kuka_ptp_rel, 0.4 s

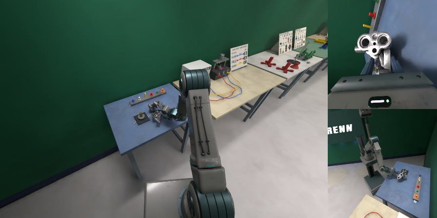R joints -2 48 -4 114 124 53 91, 650 133 859, 61 64 -46, -9 -52 -85, 47. Torso joints 511. Camera 6 145 1525, 71 -5 -70, -7 -100 0

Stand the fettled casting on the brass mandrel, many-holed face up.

PTP_REL {A1 -2.63, A2 -6.95, A3 -1.46, A4 -1.36, A5 -14.11, A6 -6.81, A7 3.66}
GRIP(36.6)
